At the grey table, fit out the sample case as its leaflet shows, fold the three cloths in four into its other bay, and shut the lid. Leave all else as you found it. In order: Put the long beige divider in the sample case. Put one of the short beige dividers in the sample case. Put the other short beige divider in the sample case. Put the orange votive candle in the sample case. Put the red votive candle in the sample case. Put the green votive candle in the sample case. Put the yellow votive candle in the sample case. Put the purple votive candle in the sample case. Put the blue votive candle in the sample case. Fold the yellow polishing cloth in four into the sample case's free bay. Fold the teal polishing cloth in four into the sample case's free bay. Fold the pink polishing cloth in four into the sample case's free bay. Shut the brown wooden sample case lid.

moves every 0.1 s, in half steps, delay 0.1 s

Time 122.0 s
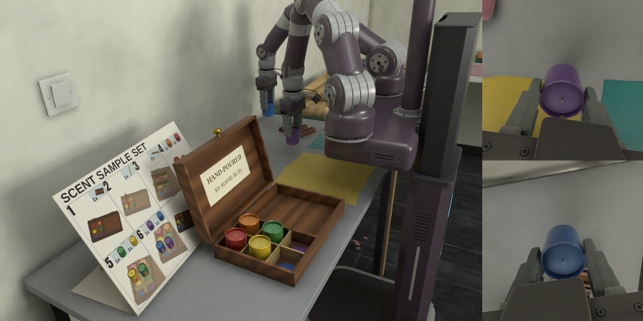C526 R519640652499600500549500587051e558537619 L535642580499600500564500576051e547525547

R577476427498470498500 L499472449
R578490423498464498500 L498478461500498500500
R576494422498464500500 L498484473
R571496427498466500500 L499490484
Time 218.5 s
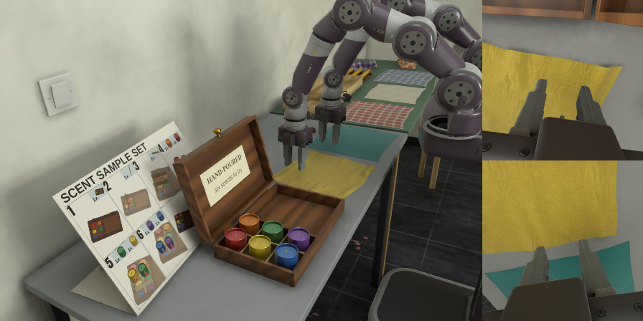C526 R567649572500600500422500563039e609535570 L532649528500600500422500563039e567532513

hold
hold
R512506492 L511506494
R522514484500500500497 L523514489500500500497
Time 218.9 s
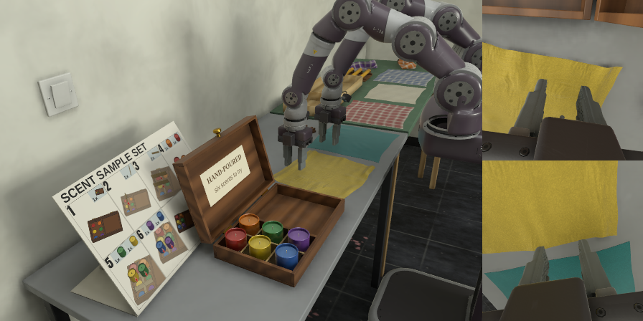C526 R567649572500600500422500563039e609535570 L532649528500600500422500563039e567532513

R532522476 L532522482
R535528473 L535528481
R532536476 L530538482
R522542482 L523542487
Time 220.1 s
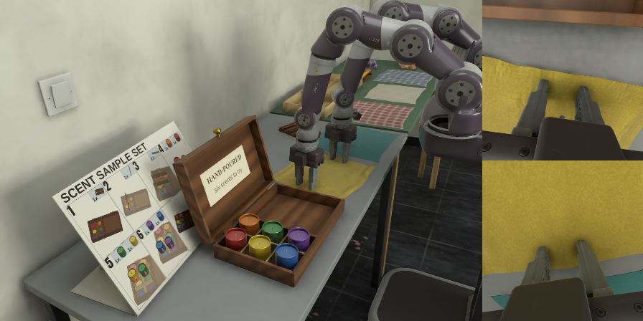C526 R576664565500600500422500563036e606543566 L540664523500600500422500563036e563540515

R502506500500500500490 L502504500500500500490
R502506500500500500503
L502504500500500500503
R504506501500500500490 L502504500500500500494
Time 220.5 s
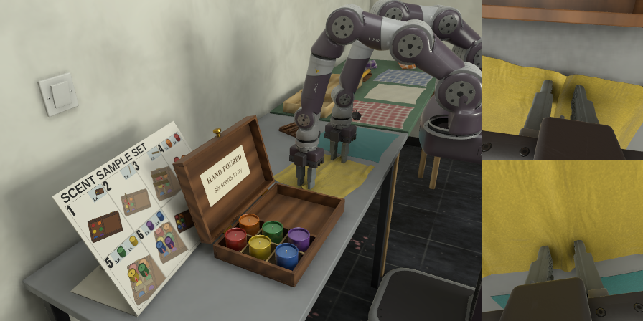C526 R575664565501600500422500563029e606543566 L540664523500600499422500563029e563541515

R504506501500500500490 L504504501500500500490
hold
L502504500500500500503
R504506501500500502493 L502504500500500500494
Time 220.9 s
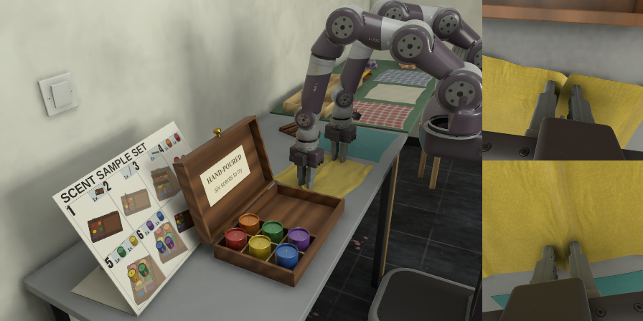C526 R575664565501600500422500563020e606543566 L541664523500600499422500563020e563541515

L502504498500500500490
hold
L502504500500500500503
R502506500500500500495 L502504500500500500496
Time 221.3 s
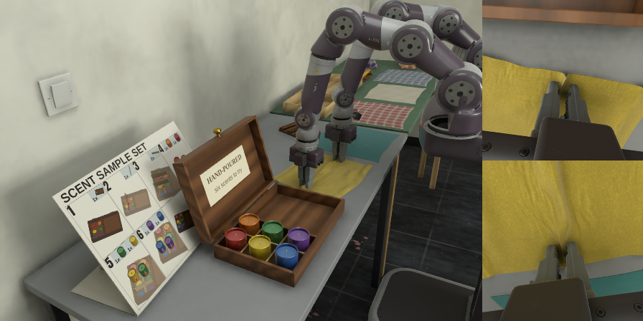C526 R575664565500600500422500563013e606543566 L540664523500600499422500563012e563541515

hold
hold
hold
R504506501500500500495 L504504501500500500495
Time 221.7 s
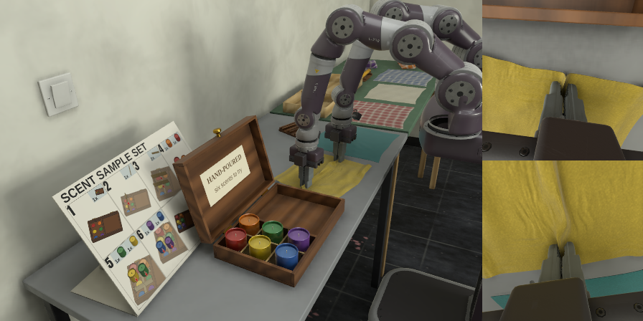C526 R575664565500600500422500563007e606543566 L540664523500600499422500563007e563541515

hold
hold
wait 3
R504494501 L502490498
R504478501 L502476498
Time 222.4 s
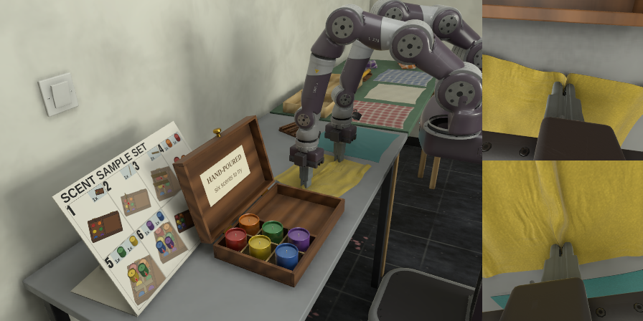C526 R575664565500600500422500563002e606543566 L541663523500600499422500563002e563540515

R502454500500502500500 L502452500
R502434498 L504434501500502500500
R508426493500506500500 L504426501500506500500
R510426490500510500500 L500426498500510500500
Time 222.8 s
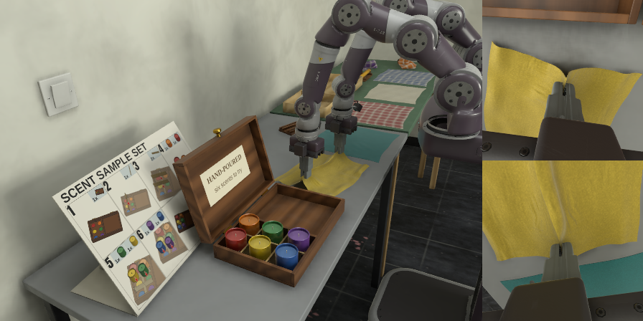C526 R576652565500600500424500565002e611534565 L541651523499600500423500564002e569530512

R512430480500514500500 L496428499500516498500
R518432471498520500500 L494432499498520498500
R524436464498524498500 L492438498498524500500
R525442460498528498500 L492440498500528500500
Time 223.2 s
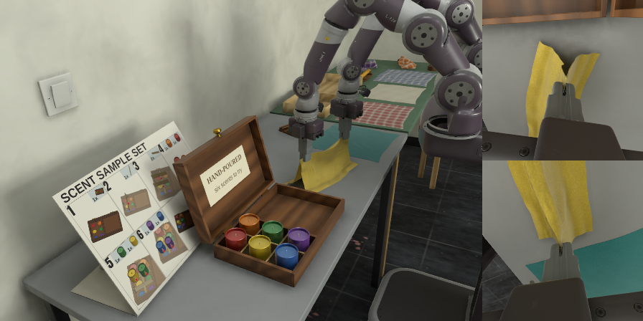C526 R579638559500600500433500574002e620523562 L539637523500600499433500574002e575521509

R527452451500532500500 L493450496500532500500
R529460443500534500500 L491460494500534500500
R528472438498536500500 L493472494500534500500
R524482436498536500500 L495482495500534500500
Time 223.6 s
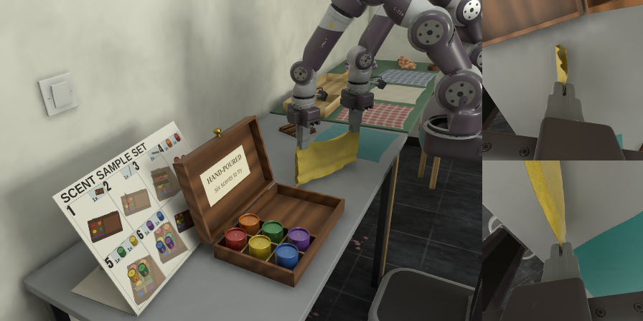C526 R584629548500600500453500588002e627517557 L537628522500600500453500588002e578517506

R522490435498534500500 L497490495500534500500
R522496437498532500500 L497494495500534502500
R518498445498528500500 L501496496500528502500
R514500454498524500500 L503498497500522500500
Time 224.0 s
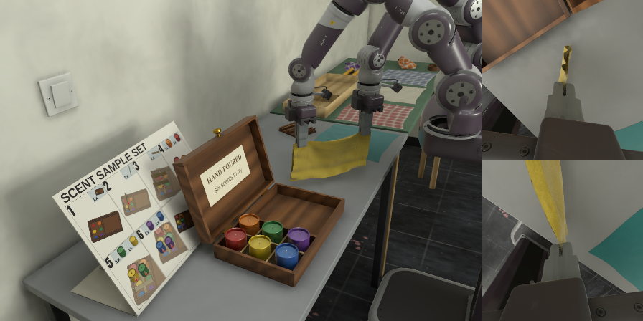C526 R588628536500600500472500596002e630516551 L536627521499600500473500596002e579516505

R511500468498518500500 L502498498500518500500
R509500479498512500500 L502498500500512500500
R506498489500506500500
L504498501500502500500
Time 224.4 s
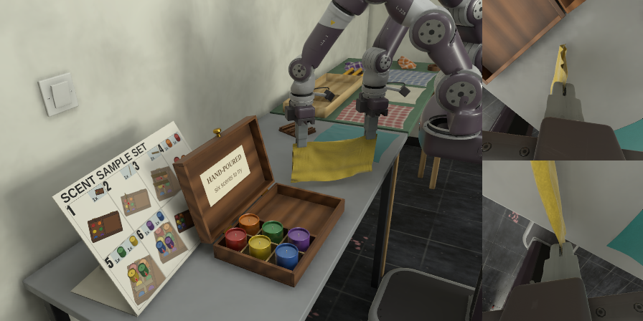C526 R589628530500600500484500599002e631516547 L536627520500600500484500599002e579516505

hold
hold
hold
hold
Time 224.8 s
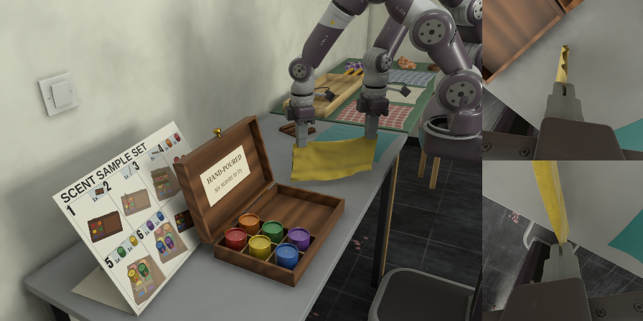C526 R589628530500600500484500599002e631516547 L536627520500600500484500599002e579516505

hold
hold
hold
hold
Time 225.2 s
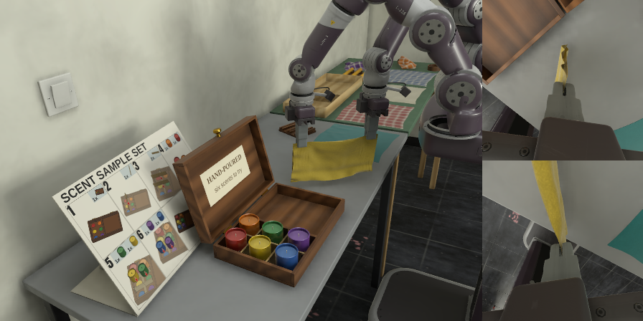C526 R589628530500600500484500599002e631516547 L536627520500600500484500599002e579516505

hold
hold
hold
hold
R501512506 L501512506
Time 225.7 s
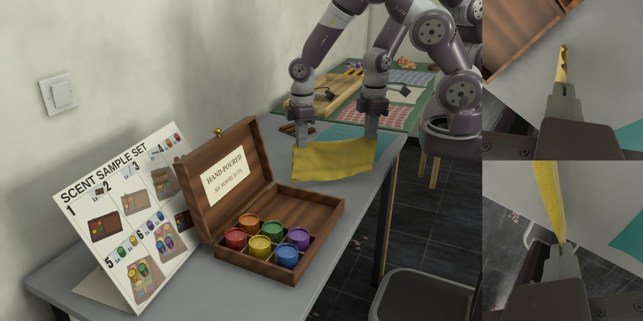C526 R589628530500600500484500599002e631516547 L536627520500600500484500599002e579516505

R499526512 L499524512
R497536522 L499536522
R498540530 L498540530
R498540538 L498540538
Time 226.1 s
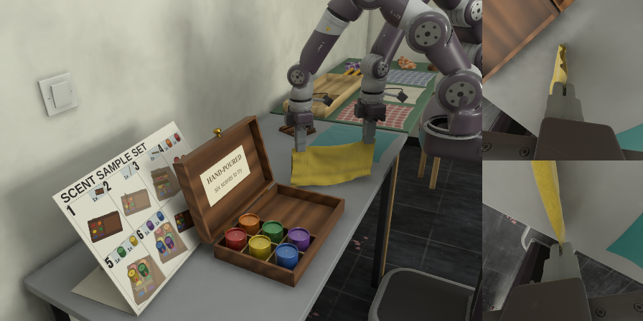C526 R589634533500600500484500599002e628519548 L536633523500600500484500599002e576520507

R497536544 L497534544500500502500
R496534546 L496532546
R494532546 L496532546
R495532544 L496534546
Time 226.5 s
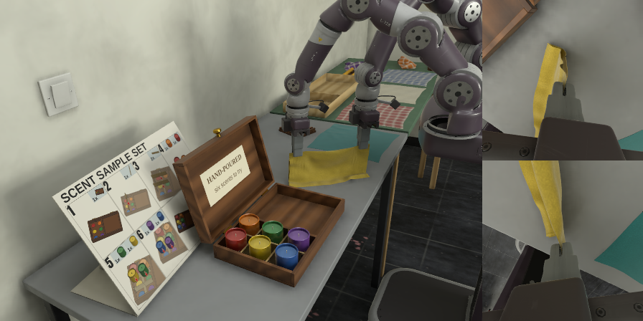C526 R587643543500600500484500599002e621524552 L534642533500600499484501599002e571528516

R495534544 L496534546
R497536544 L495534544
R497536544 L495534542
R495536542 L497536542
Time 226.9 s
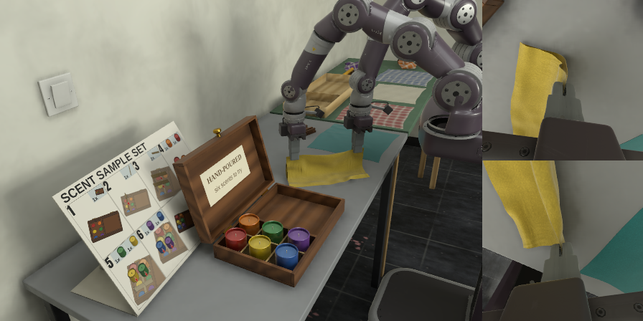C526 R586651552500600500484500599002e616530557 L532650543500600499484501599002e569536522

R495536542 L497536542
R497536540 L497536540
R496534538 L496534536
R498530530 L498528530
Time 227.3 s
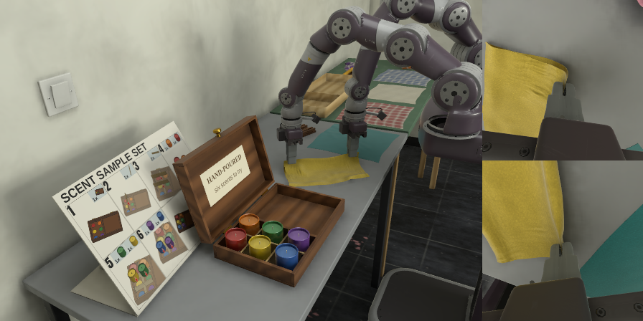C526 R585658560500600500484500599002e612534561 L531657550500600499484501599002e567543527

R497522524 L499520524
R498510518 L501510516
R501504513500500500518 L499504514502500500518
R501500513e490500510 L501500515e499510504
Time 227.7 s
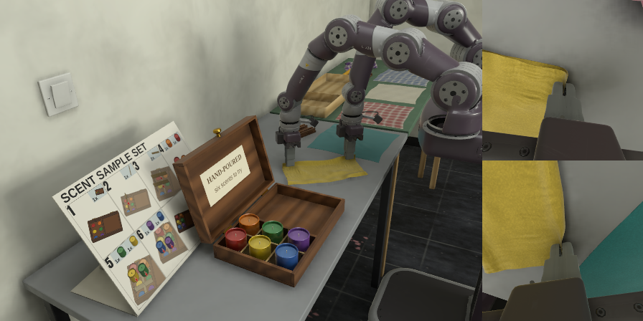C526 R584662565500600500484500599002e609539565 L530661555500600500484500599016e567549530

R499500516500502500534 L501498516500500500520
R498498520 L500498518
R499498522500500500504 L500498520500500500504
R499496524 L497496522
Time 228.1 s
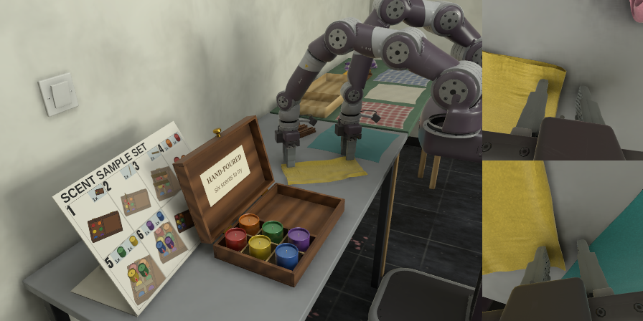C526 R583662568500600499484501599040e608539567 L530661559500600499484500599040e567550532

R499496522 L499494522
R499486516 L498484518
R500474508502500500504 L500474508500500500503
R503464497 L503464497
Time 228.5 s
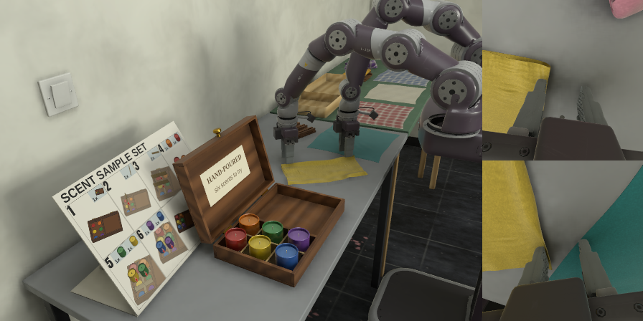C526 R583660572500600499484501599044e609538571 L529659563500600499484500599043e568552534

R503460486500500500504 L505458487500500500504
R504456480 L507456479
R507454479500500500500 L505454478
R506460483 L504460482
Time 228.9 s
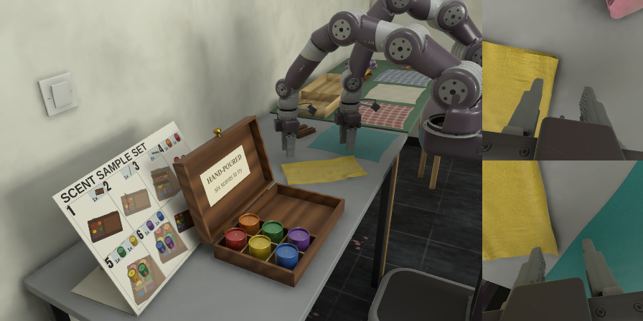C526 R583652570500600500484500599048e612531569 L530651560500600500484500599047e569545531

R503470486 L505470487500500500500
R503484495 L504484493
R502494498500500500503 L500494498500500500503
hold
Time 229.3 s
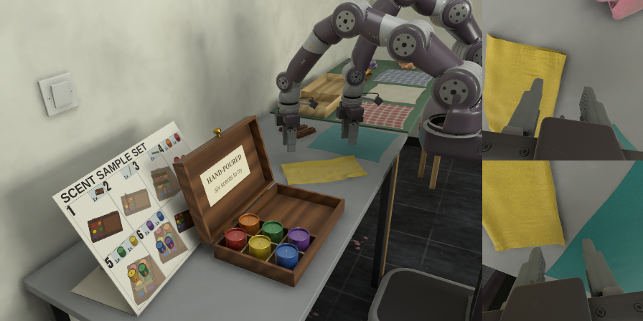C526 R584647567500600500484500599048e616527567 L530646558500600500484500599048e571539529

L502498500
hold
hold
hold
hold
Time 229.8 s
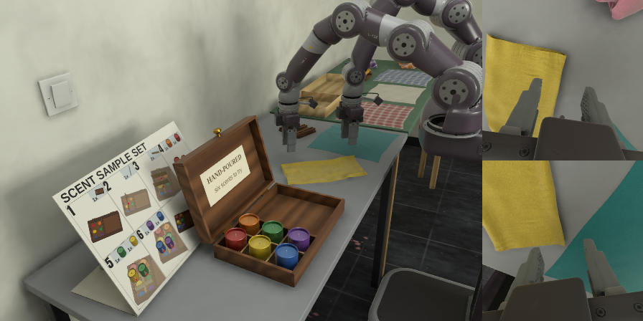C526 R583647567500600500484500599051e616527567 L530646558500600500484500599050e571539529

hold
hold
R500498498
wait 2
R502498500
hold
L502498498
R500498502500492500500 L506498489500508500500
R495498503500484500500 L509498477500516500500
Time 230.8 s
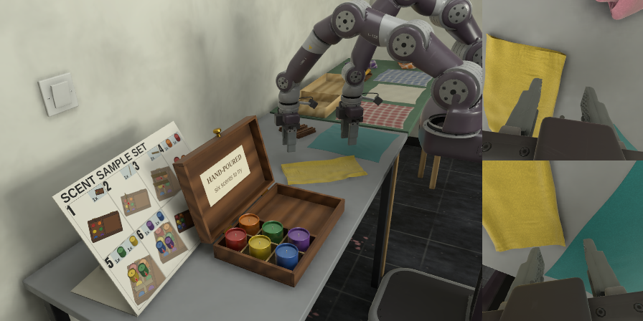C526 R583646567500600500483500599051e616527567 L530646557500600500485500599050e571539528

R490498506500476500500 L514498462500524500500
R488500508500470500500 L516498452500530502500
R488500510500466500500 L520498447500536502500
R486498509500464500500 L520498445500536500500
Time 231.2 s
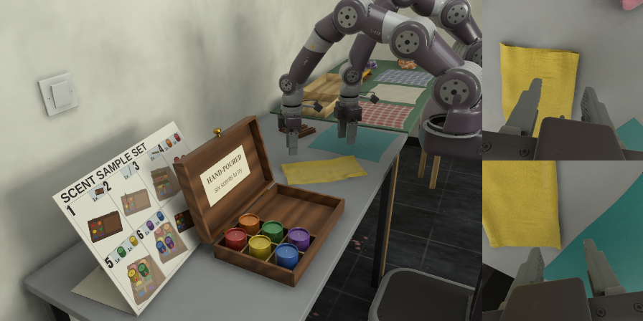C526 R581647569500600500465500594051e615528568 L533646549499600500504500600050e571534524

R486498509500462500500 L520498443498536500500
R486498507502462500500 L520498443498536500500
R486498509502464500500 L520498445498538500500
R486498509500464502500 L520498447500538500500
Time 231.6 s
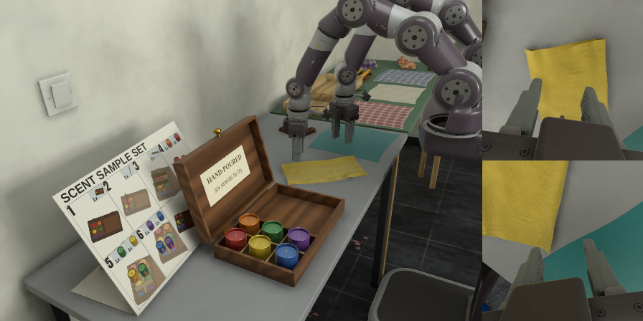C526 R577647570501600500441500581051e613529569 L537646538499600500530500595050e572530518

R486498507500464502500 L521500451500536500500
R485500503500464500500 L523500460498536500500
R482500498500466500500 L526500473498536500500
R481502494500466500500 L525502487498536502500
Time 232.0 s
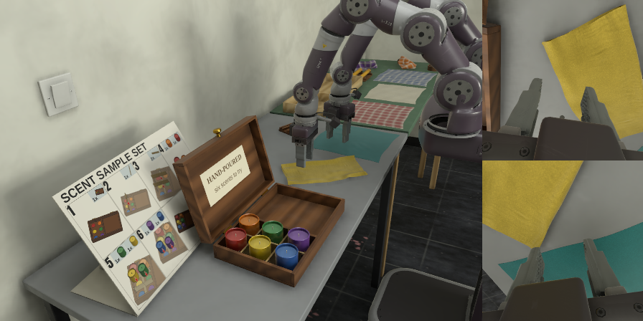C526 R574647572500600500424501565051e613530570 L541646529500600501552500586050e572528514

R481502492502466500500 L528502494498538502500
R481502492502468502500 L527502498500538500500
R482502490500468502500 L527502498500536500500
R482502490500468500500 L527504498500536500500
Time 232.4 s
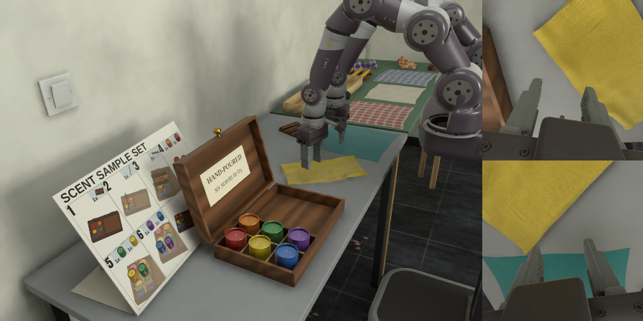C526 R569647570500600500409500542051e610533568 L546647527499600500575500566050e574526514

R482502490500468500500 L527502498500536500500
R482502490500468500500 L527502498500536500500
R479502491500468502500 L528502496500536500500
R480504489500468502500 L529504498500538500500
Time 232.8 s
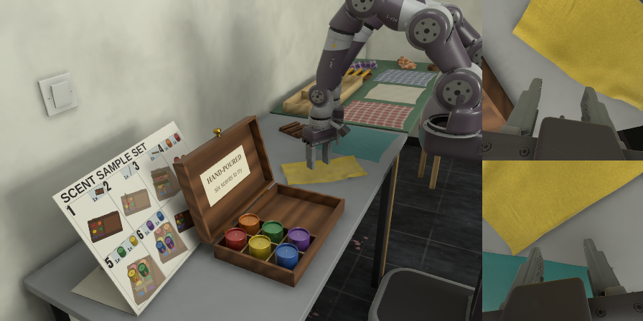C526 R565648568501600500403501522051e609536567 L551648527499600501588500547050e576526514

R479512485500468500500 L530510504500538500500
R476520478500470500500 L530520513500536500500
R477536475500476500500 L526536520498530500500
R479548473500482502500 L522548523500522500500
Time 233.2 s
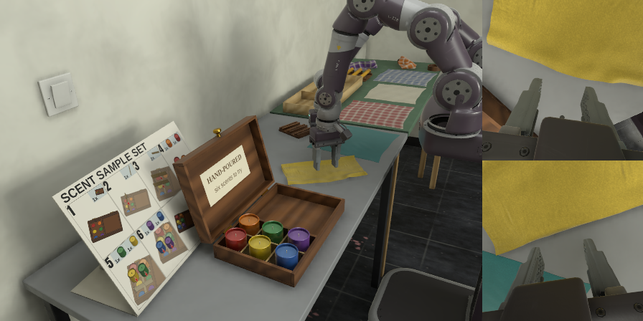C526 R560652564501600500400501497051e604543565 L557651528500600501598500518050e576528518

R488552481500490502500 L514552519500514500500
R497546487500496502500 L508546512
R501534494 L503534505
R505522497 L502520502
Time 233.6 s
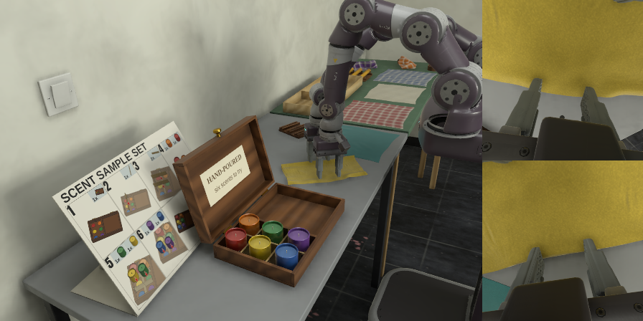C526 R557661560501600500400501490051e602550563 L560661531500600500600500509050e574535522

R504510499500500502497 L502508502
R504504499500500500500
L502504500
hold
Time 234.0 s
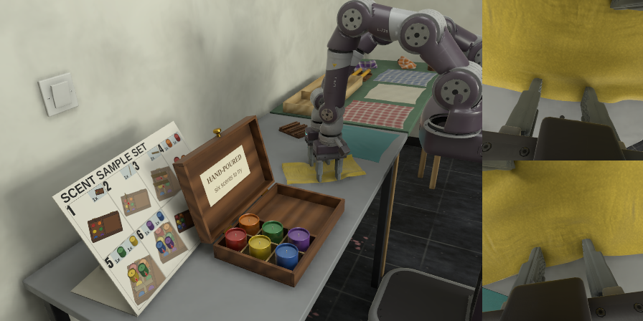C526 R557664560500600500401500490048e601552562 L560663532500600500600500510050e573538523

hold
hold
R502502500500500500493 L502504500500500500490
L502504500500500500490
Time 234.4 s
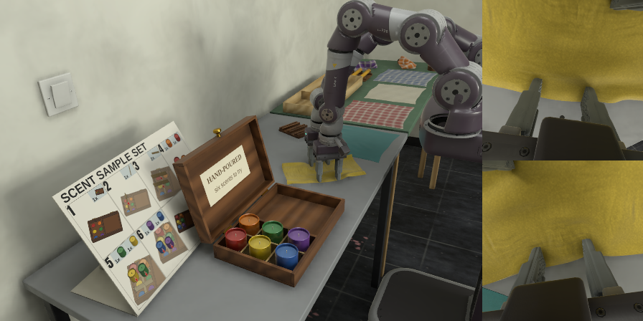C526 R557664560500600500401500490042e601552562 L560663532500600501600500510049e573538523

hold
hold
R502504500500500500492 L502504498500498500493
hold
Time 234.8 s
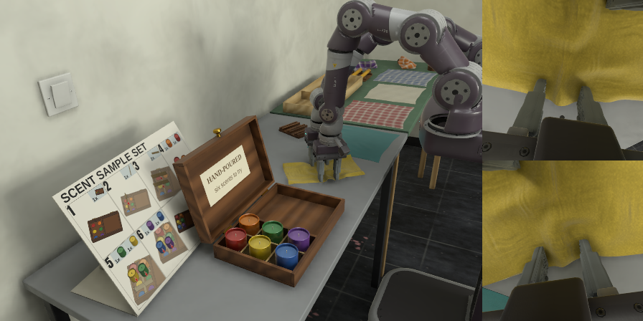C526 R557664560500600500401500490034e601552562 L559663532500600501600500509040e573538523

hold
hold
R504504501500502500494 L502504498498500500493
hold
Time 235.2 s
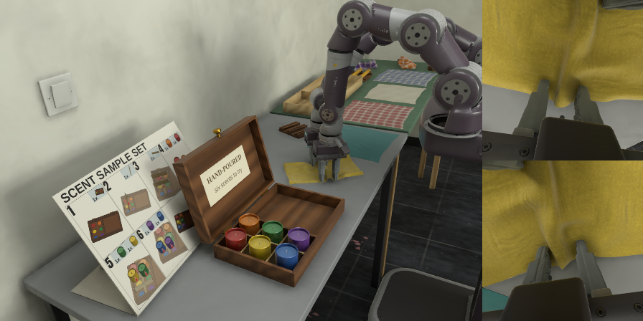C526 R557664560500600500400500490028e601552562 L559663532500600501599500510027e573538523

R504504501500500500500
L502504498500500500500
R504504501500500500492 L502504498500500500492
hold
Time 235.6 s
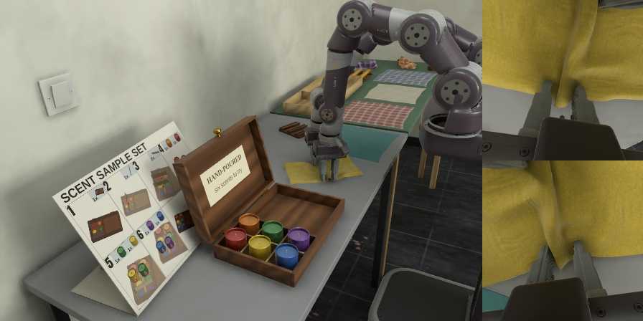C526 R557664560500600500401500490020e601552562 L559663532500600501600500510020e573538523

hold
hold
R502504500500500500493 L502504498500500500493
hold
hold
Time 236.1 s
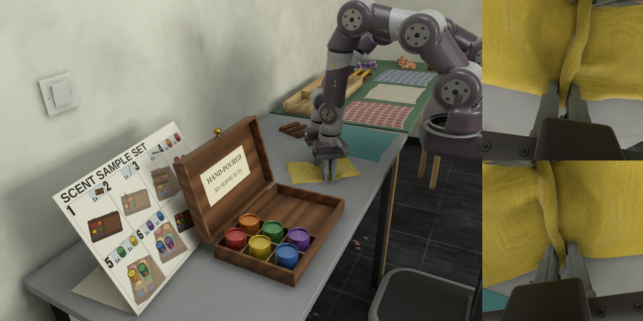C526 R557664560500600500401500490014e601552562 L559663532500600501600500510013e573538523

hold
R504504501500500500493 L504504499498500500494
R504504501500500500493
hold
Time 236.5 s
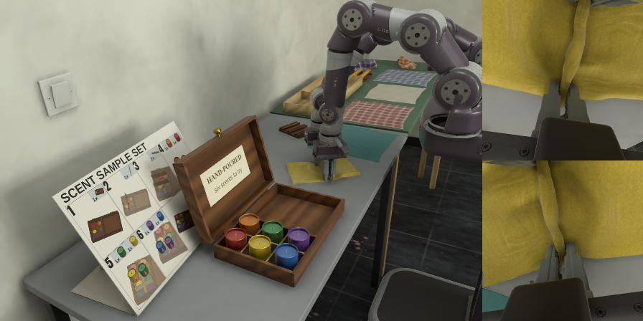C526 R557664560500600500401500490011e601552562 L559663532500600501600500510011e573538523

hold
R504504501500502498495 L502504498500500500494
hold
R504504501500500500500
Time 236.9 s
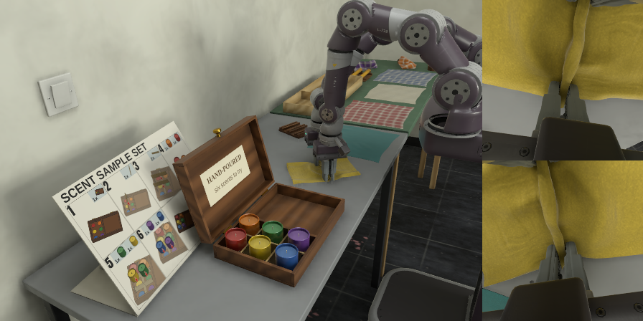C526 R557664560500600500400500490010e601552562 L559663532500600501600500510010e573538523

hold
hold
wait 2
R504494501 L502494498
R504482501 L502482498
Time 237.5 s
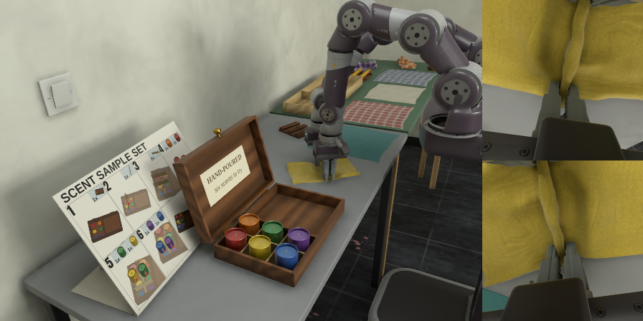C526 R557664560500600500401500490010e601552562 L559663532500600501600500510010e573538523

R502470500 L502470500
R504460501 L504460499
R504456501 L504456501
R504456501 L502456500
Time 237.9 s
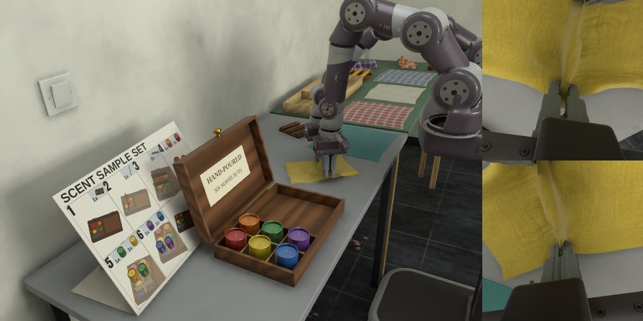C526 R557657560500600500401500490003e603546563 L559657532499600501600500510010e576531521

R502464500 L502462500
R500470500 L502470498
R502482500 L502482500
hold
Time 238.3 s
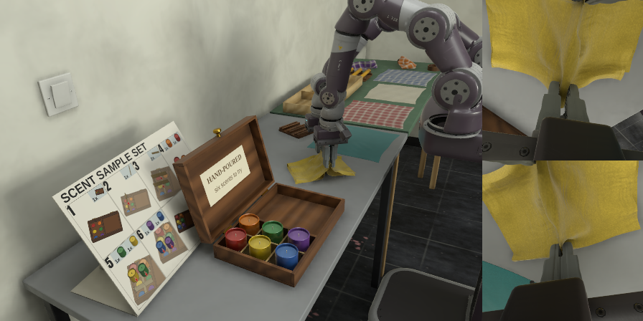C526 R557651560500600500400500490003e605542563 L560650531500600501600500510010e579526519

hold
hold
hold
R504484501500502500500 L502484500
R504466501 L502468500500502500500
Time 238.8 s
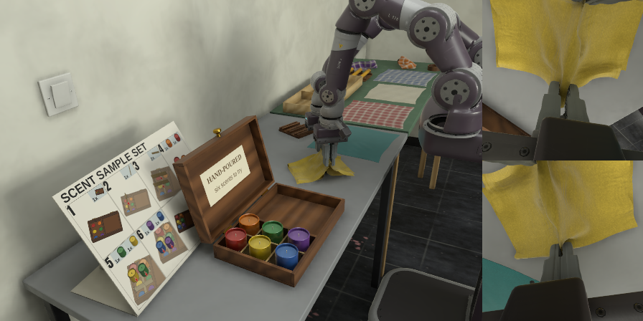C526 R557650560500600500400500490003e605542563 L559650532500600501600500510010e579526519

R504450501500504500500 L502452498500504500500
R506442499500504500500 L502442498500504500500
R506438499500508500500 L498438500500508500500
R506440499500512500500 L494440501498512500500
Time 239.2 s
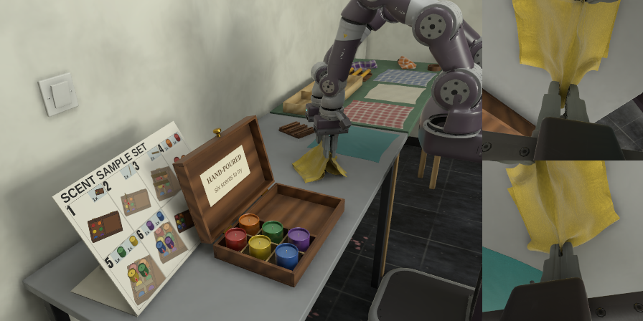C526 R558640560500600500400500493003e610533563 L559639532499600501600501507010e586517514

R508444500500518500500 L490442500498518500500
R508446500500524500500 L485446501500524500500
R509454498500528498500 L484454501500528500500
R509462498500530498500 L481462502500530500500
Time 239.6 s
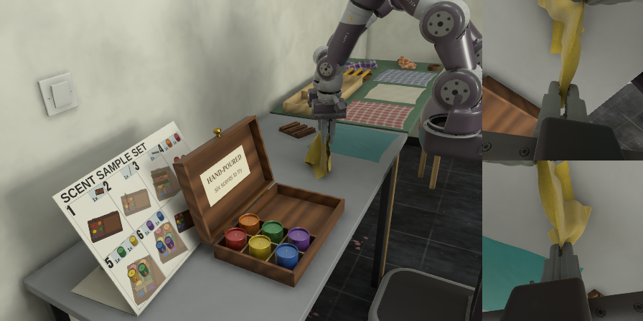C526 R559628560500600500400500508003e614527563 L556628532500600501600500492010e590512510

R509472496500530500500 L479472504500530500500
R509478496500530500500 L479478504500530500500
R509486496500530500500 L481486504500530500500
R507490497500530500500 L480490506500530502500
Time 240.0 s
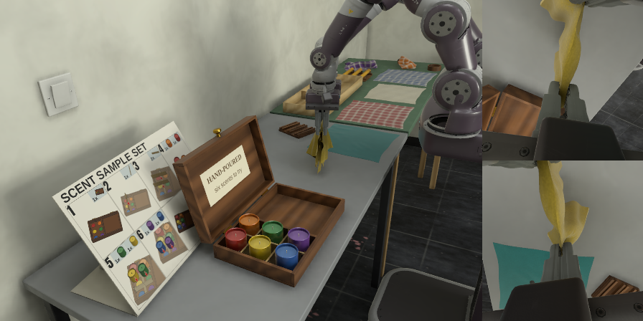C526 R560623559500600500404500527003e616524563 L552622532500600501596500473010e590511509

R505494497498528500500 L482494506500528502500
R505494497498524500500 L485494505500524502500
R505496497500518500500 L489496504500518500500
R507498497500514500500 L493496505500514500500
